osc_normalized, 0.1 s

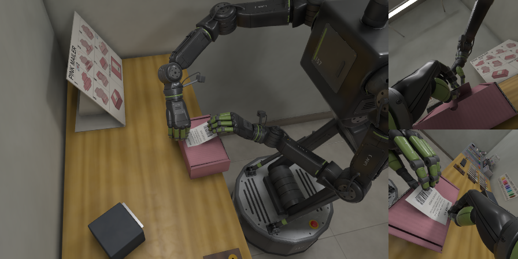R 541 -33 842, -1 7 -100, -5 100 7, 0, tips 15 43 123, 21 51 126, 4 49 125, -12 51 122, -28 53 109. L 436 -34 868, 91 -24 -35, -34 6 -94, 24, tips 13 -25 125, 21 -64 125, 4 -64 125, -12 -64 122, -27 -66 109. Base. Camera 688 620 1680, -17 -62 -77, -97 23 4

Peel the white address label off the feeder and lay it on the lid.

[-0.003, 0.000, 0.012, 0.000, 0.000, 0.000, 1.00, 0.002, 0.016, -0.002, 0.001, -0.006, -0.005, 0.000, 0.000, 0.000, 0.000, 0.000, 0.000, 0.000, 0.000, 0.000, -0.048, 0.103, 0.039, 0.000, 0.000, 0.000, -0.10, 0.005, 0.015, 0.000, 0.000, -0.019, 0.000, 0.000, -0.016, 0.000, 0.000, -0.012, 0.000, 0.000, -0.015, 0.000, 0.000, 0.000, 0.000]
